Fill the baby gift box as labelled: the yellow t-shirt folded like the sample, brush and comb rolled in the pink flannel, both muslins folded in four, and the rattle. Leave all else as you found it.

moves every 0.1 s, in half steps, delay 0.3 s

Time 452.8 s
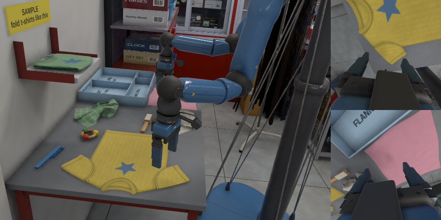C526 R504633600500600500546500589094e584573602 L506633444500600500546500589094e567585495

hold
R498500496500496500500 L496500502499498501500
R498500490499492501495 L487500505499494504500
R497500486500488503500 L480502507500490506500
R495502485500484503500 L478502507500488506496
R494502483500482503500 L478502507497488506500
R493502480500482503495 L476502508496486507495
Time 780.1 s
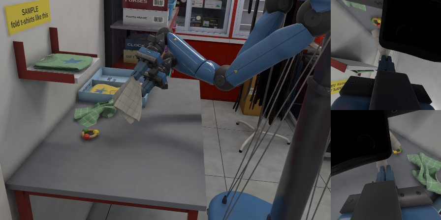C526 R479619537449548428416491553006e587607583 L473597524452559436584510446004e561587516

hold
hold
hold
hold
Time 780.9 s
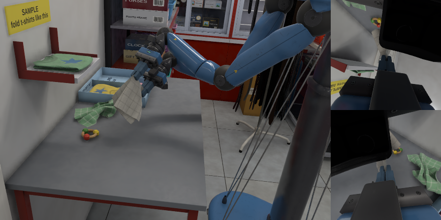C526 R479619537449548428416491554006e587607583 L473597524452559436584510446004e561587516

hold
hold
hold
hold
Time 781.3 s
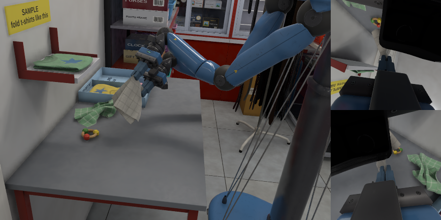C526 R479619537449548428416491553006e587607583 L473597524452559436584510446004e561587516

hold
hold
hold
hold
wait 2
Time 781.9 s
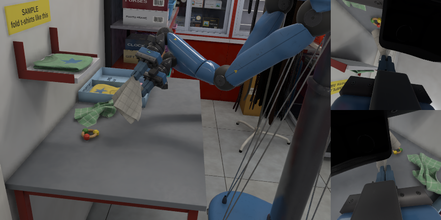C526 R479619537449548428416491553006e587607583 L473597524452559436584510446004e561587516

hold
hold
hold
hold
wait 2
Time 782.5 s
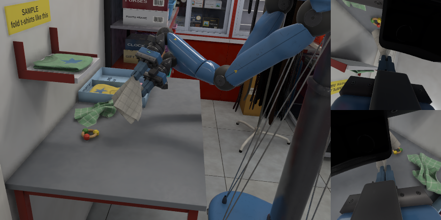C526 R479619537449548428416491553006e587607583 L473597524452559436584510446004e561587516

hold
hold
hold
hold
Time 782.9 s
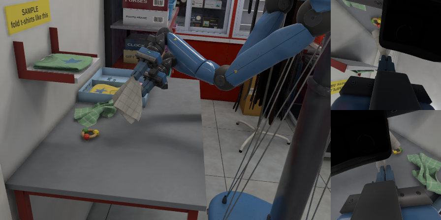C526 R479619537449548428416491553006e587607583 L473597524452559436584510446004e561587516

hold
hold
hold
hold
